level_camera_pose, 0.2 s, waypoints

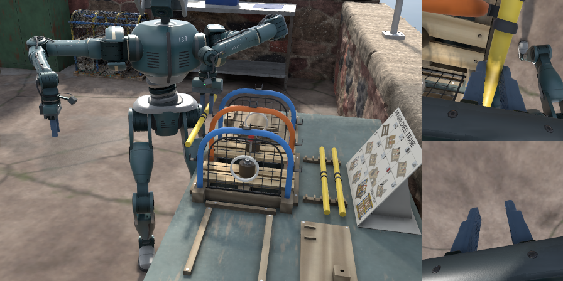R -595 706 1547, 0 100 -2, 16 -2 -99, 34. L -5 610 1562, 0 100 -1, -98 0 19, 19. Base. Camera 826, 1 43 90, 100 -2 0
R351676637500600498516498401034 L499652641500600499402500519019 B500500500

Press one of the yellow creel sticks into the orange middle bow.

L499659641500600499402500519000
